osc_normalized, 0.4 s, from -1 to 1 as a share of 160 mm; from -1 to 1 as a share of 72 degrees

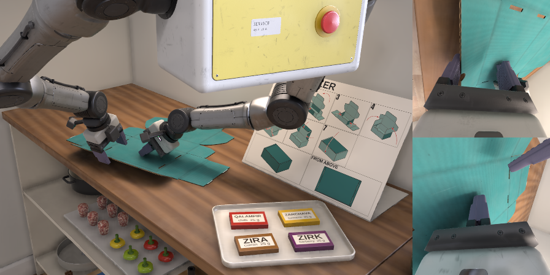R 572 26 817, 51 54 -67, 58 36 73, 0. L 558 131 849, 20 -34 -92, 47 -79 39, 71. Base. Camera -638 409 1402, 83 -40 -39, -44 -90 0

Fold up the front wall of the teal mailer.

[0.000, 0.000, 0.000, 0.000, 0.000, 0.000, 0.99, 0.000, -0.001, 0.002, -0.001, -0.002, -0.001, 0.35, 0.000, 0.000, 0.000]
